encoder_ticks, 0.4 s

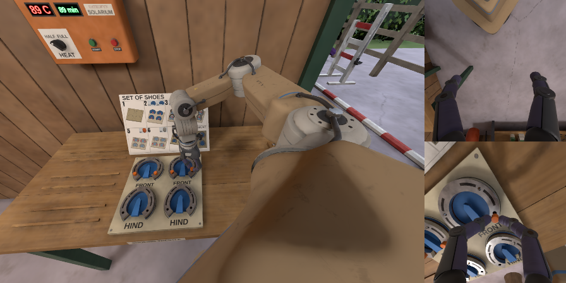R joints 90 51 -109 106 -71 -6 -38, 355 -347 69, 1 0 -100, -100 -3 -1, 11, tips 0 -15 145, 0 13 145. L joints 101 49 -118 124 -69 -6 111, 307 313 97, 0 0 -100, -63 77 0, 126, tips 0 74 147, 0 -73 147. Torso joints 539. Base. Head -56 44. Camera 65 -68 612, 40 -60 -70, -83 -56 0
3073,2631,813,3254,1238,1978,1616,11,0,-15,145,0,13,145,3199,2608,700,3458,1262,1980,3314,126,0,74,147,0,-73,147,539,0,0,2048,1408,2551

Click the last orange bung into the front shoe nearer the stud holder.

3066,2623,810,3235,1240,1981,1605,0,0,-12,144,0,10,144,3199,2608,700,3457,1262,1980,3314,126,0,74,147,0,-73,147,539,0,0,2048,1407,2551
